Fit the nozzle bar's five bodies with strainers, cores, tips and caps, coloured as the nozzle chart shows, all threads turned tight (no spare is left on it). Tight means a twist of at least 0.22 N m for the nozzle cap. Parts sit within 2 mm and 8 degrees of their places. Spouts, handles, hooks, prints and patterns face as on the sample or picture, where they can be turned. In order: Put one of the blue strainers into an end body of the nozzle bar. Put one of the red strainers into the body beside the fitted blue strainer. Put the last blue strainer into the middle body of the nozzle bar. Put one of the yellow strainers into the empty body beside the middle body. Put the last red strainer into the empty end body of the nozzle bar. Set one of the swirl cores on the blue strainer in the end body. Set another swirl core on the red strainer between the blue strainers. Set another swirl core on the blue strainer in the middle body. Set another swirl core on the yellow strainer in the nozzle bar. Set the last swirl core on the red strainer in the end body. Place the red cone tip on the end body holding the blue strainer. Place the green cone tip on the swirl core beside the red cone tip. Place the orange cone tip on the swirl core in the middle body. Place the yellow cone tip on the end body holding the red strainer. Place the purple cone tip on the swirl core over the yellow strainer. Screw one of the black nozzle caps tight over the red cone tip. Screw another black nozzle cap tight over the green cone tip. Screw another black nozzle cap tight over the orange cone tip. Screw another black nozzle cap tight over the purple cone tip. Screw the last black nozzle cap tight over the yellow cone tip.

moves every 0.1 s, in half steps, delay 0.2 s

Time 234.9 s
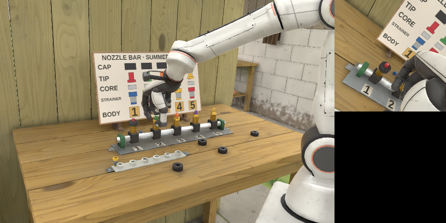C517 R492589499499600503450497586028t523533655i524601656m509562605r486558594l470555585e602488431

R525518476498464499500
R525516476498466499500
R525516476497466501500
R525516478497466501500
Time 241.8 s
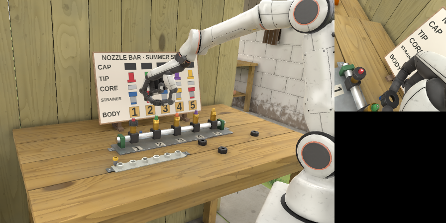C517 R494580533497600502408497539016t524540654i525591656m509564589r486561579l469559572e593491447

R499532497
R499532497500500500500
R501532498
R503530499
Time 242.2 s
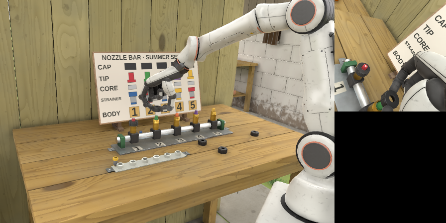C517 R493588532498600502408498540016t524540654i525591656m509564589r486561580l469559572e591491449

R503526499
R503520499
R501516498
R501512498
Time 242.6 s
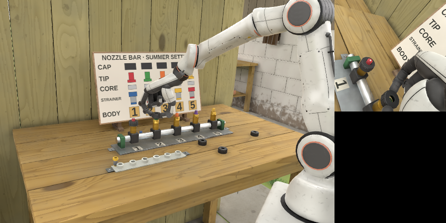C517 R494594532498600502408498540016t524540654i525591656m509564589r486561580l469559572e590492450

R501510498
hold
hold
R503500499500516500500
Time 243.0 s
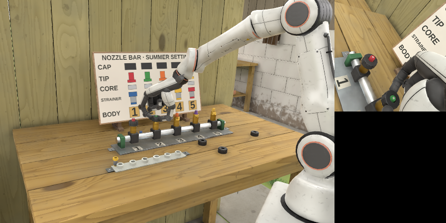C517 R493597532498600502408497540015t524541654i525590656m509564589r486561580l469559572e589492451

R503500499500534500500
R503498499500538500500
R503498499502534501500
R501500498503532499500
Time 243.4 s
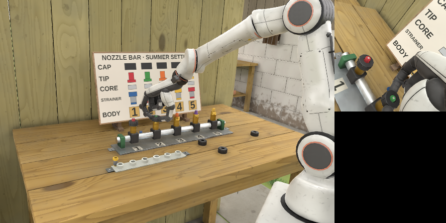C517 R494597532498600501416497554015t524541654i525591656m509564589r486561580l469559572e590492449

R501498498501532498500
R500498500500534500500
R500500500502536501500
R501500498503536499500
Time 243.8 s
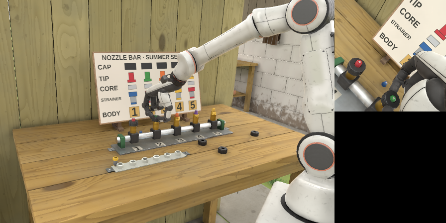C517 R494597532498600502432497573015t524540655i525590656m509564589r486561580l469559572e590491446

R501500498501540498500
R501500498501548498500
R501500498501556498500
R501498498501564498500
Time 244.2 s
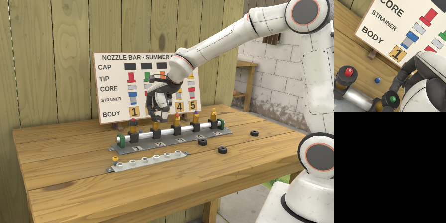C517 R494597532498600502456497590016t524540655i525590656m509564589r486561579l469559572e589491445

R501500498501578498500
R501500498501588498500
R499498497499590497500
R499500497499588497500
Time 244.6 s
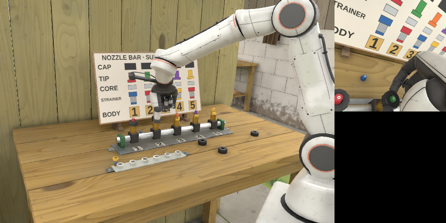C517 R494597532499600503508497600016t524540655i525590656m509564589r486561579l469559572e581494446

R499500497497586497500
R500500496497586497500
R500500496497578497500t501506498i500494498
R499500497496548498500t500502499i500498499
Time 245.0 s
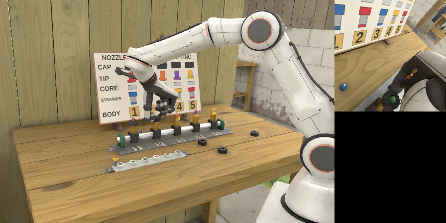C517 R494597532501600503568497573016t523540655i525590656m509564589r486561579l469559572e564503453

Rt500499500i500501500
R502500496498502499500t500498500
R502500496498492499500t500498500i500501500
R503500499498462499500t500497500i500502500
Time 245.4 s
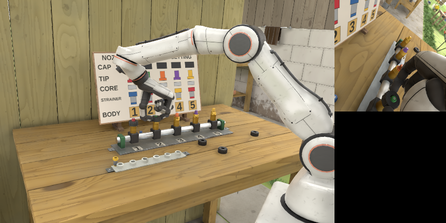C517 R494597531503600502586497551018t523539655i525592657m509564589r486561579l469559572e554512459

R502498501500430500500t500497500i500503499
R503496499502416501500t500498500
R504496500501412503500m500499505r500499502l501498503
R504498502499410502500i499501500m500499508r500499505l501497504
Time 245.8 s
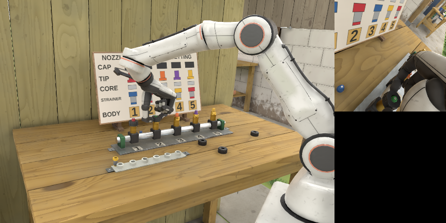C517 R494597532503600502563497578022t523536655i525595656m509564589r486561579l469559572e560506455

R504496502499410502500t501501500m500499508r501496507l501497508
R502496501501414503500m500500509r500498508l501498507
R502496501503422503500m500500508r500500506l501499504
R504498500501428503500m500499507r500500506l501500502
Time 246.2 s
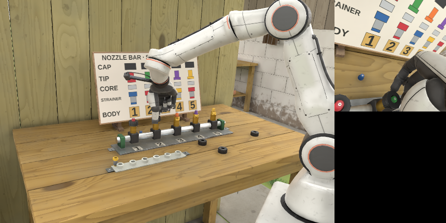C517 R493597532502600502500498600022t523536655i524596656m509562597r486558586l469556578e577495447

R504496502499438502500r500500503l500500503
R503496503498450504500r500500503
R504496502500458504500r500500502
R504496502501462503500l501500501
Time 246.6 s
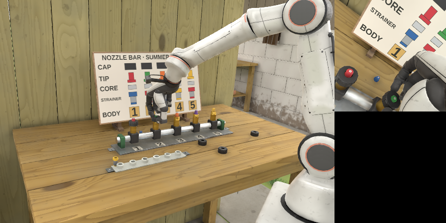C517 R493597532501600503451498587021t524537655i524596656m509561605r486557592l470555583e587492445

R502496501499466502500
R502498501499468502500
R502498501499466502500
R501498503499466502500
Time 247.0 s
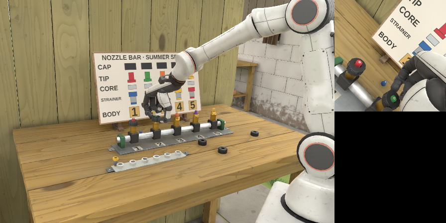C517 R493597532499600503427498568021t524537655i524596656m509561605r486557594l470555584e590491446

R501498503499466502500
R502498501497464501500
R502498501497458501500
R500498500497454503500
